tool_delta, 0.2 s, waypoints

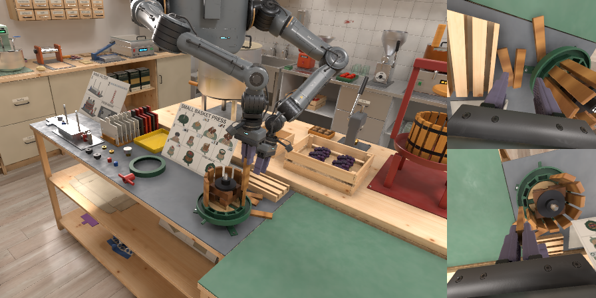R 112 518 925, 0 100 1, -77 0 63, 11. L 189 668 1103, -21 96 -21, -56 -29 -78, 46. Base. Camera 817, 3 46 89, 100 -5 0

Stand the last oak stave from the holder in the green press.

R500500555500500500494 L528508518520506471500 B500500500
